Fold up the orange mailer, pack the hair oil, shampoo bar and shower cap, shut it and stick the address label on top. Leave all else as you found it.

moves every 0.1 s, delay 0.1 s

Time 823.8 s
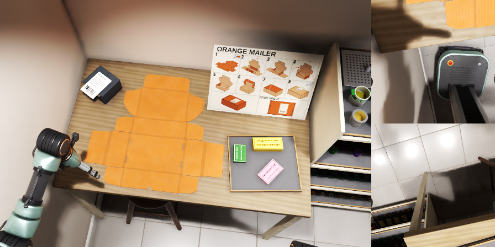C565 R579806267500600500405500532126t500425646i512574647m488574647e553736192 L409795341500600500595500468126t500575645i512426647m488426647e382758269

R499499499 L499499499
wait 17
R496499500t500501500i500499500m500499500 L501499500500502499500t500499500i500501500m500501500
R484500506502503502500t500509500i500491500m500491500 L510498502500510494500t500491500i500509500m500509500
R468502513504506505500t500512500i500488500m500488500 L522497504501520488500t500488500i500512500m500512500
R452502519506508507500t500511499i500489499m500489499 L533495506503530483500t500489500i500511500m500511500
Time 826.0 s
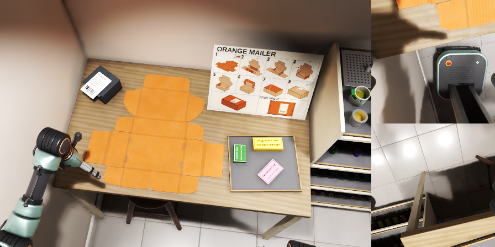C565 R575807269498600502406497535119t500431646i512568647m488568647e552737192 L413794342506600500591495458120t500569646i512432647m488432647e383757270

R442499522506510509500t500508499i500490499m500490499 L541494508505536479500t500492500i500511500m500511500
R437495524507512510500t500506500i500489500m500489500 L545494509508537476500t500494500i500511500m500511500
R437491525507512511500t500506500i500488500m500488500 L546494509510535475500t500494500i500511500m500511500
R437486524507513512500t500506500i500488499m500488499 L548494509514534473500t500494500i500511500m500511500
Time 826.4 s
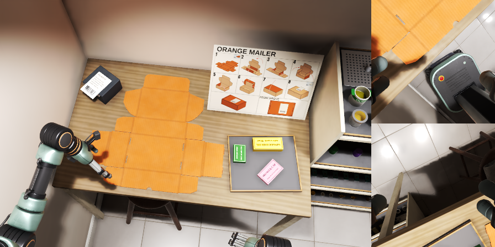C565 R550806279486598513415481548095t500442646i512554647m488554647e541746194 L431792346536593498553478418095t500558646i512446647m488446647e384757274

R440482524507514512500t500507500i500488494m500488494 L550493510517532472500t500493500i500511496m500511496
R440477523507515514500t500508500i500489490m500489490 L552493510521529471500t500492499i500511491m500511491
R443472522507515514500t500509499i500494493m500494493 L551494510523525472500t500492500i500506494m500506494
R445467520506516515500t500509496i500497496m500497496 L545495508522518476500t500491496i500504493m500504493
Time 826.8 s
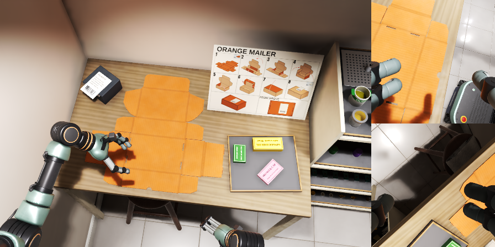C565 R524798289472592527432461562070t500450646i512538639m488538639e525754196 L454789350568573496503492400072t500550646i512461641m488461641e388755277

R450465519506516515500t500509492 L535496506518512481500t500491493i500502496m500502496
R460469515505514513500t500507496i500498499m500498499 L519498502510506489500t500491490i500502497m500502497
R472475510503510510500t500507503i500494498m500494498 L505498500t500493500i500505498m500505498
R485485504502506506500t500500499i500501500m500501500 Lt500502503i500500499m500500499
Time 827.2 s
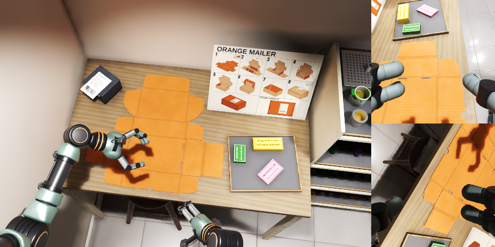C565 R504784297462583541456445571057t500461640i512535637m488535637e508759200 L467788353583556498488514402057t500538638i512464636m488464636e393755279

Rt500502497i500499500m500499500 L500499499t500500497i500499500m500499500
R500499499t500507495i500497499m500497499 Lt500497497i500502500m500502500
Rt500499496i500502500m500502500 Lt500500497i500499501m500499501
Lt500500497i500499500m500499500
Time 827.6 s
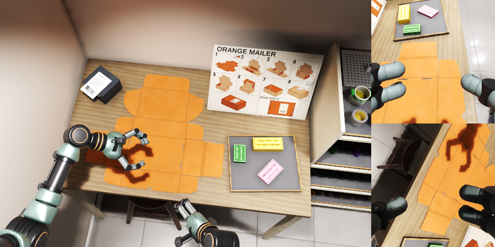C565 R502781298461581543461443572049t500467638i512532636m488532636e504759200 L467788353583556498488514402053t500536637i512466636m488466636e394755279

hold
Li500499500m500499500
R499499498 L499498498
R499499498 L499498498
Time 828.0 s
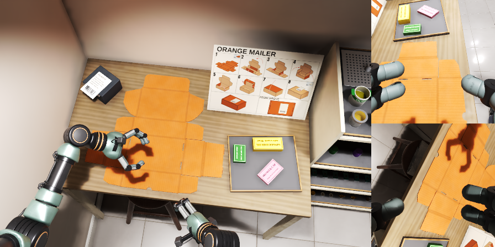C565 R502781298461581543461443572057t500462636i512536636m488536636e504759200 L467787353583556498488514402055t500537635i512464636m488464636e394755279

hold
hold
B504499504
B515495515
B530490530
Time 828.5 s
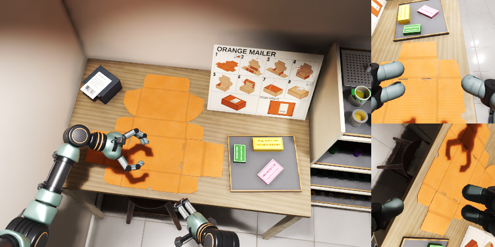C565 R501781298460581543460443572057t500462636i512536636m488536636e504759201 L467787353583556499488514402055t500537634i512464636m488464636e393755279

B543486543
B550485549
B551485550
B545486544
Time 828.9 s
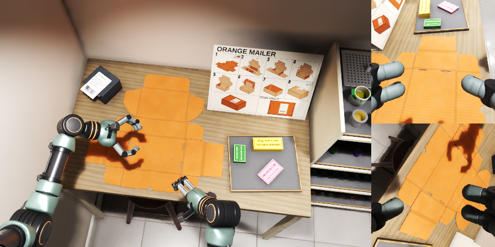C565 R501781319456581538452443567057t500462636i512536636m488536636e515759223 L461787369582556508500514401055t500537634i512464636m488464636e396755287

B531490531
B516495517
hold
hold
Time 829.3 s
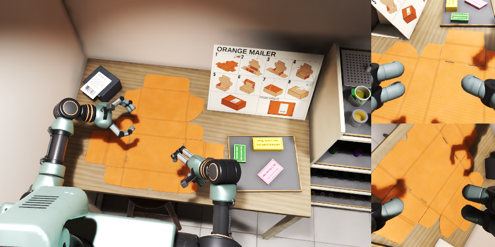C565 R500782339452581533446443562057t500462636i512536636m488536636e523759242 L455788386581557516509514401055t500537634i512464636m488464636e398755295

hold
hold
hold
hold
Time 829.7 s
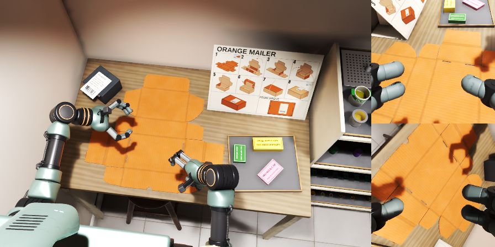C565 R499781336452581534446443562057t500462636i512536636m488536636e523759242 L453787382581556516510515402055t500537634i512464636m488464636e398755295

hold
hold
hold
hold
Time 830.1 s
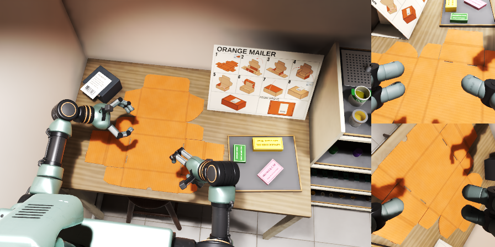C565 R499781338452581534446443562057t500462636i512536636m488536636e523759242 L454787384581556516509514401055t500537634i512464636m488464636e398755295

R500502500 L500502500
R500508501e500509502 L500508501e500508502
R500515500e500517502 L500515500e500517501
R500521499e500522501 L500521499e500522501
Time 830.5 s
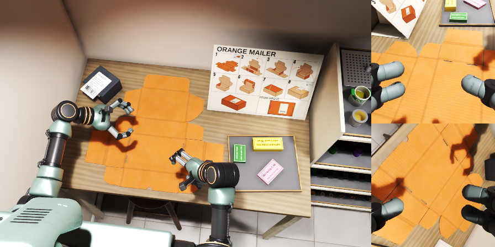C565 R499783337452581534446443562057t500462636i512536636m488536636e523760242 L454789384581556516510514401055t500537634i512464636m488464636e398756295

R500525499e499522499 L500525499e500521501
R500525498e499521499 L500524498e500521501
R500522498e500521500 L500521498e500520501
R500520499e500521501 L500519499e500521501
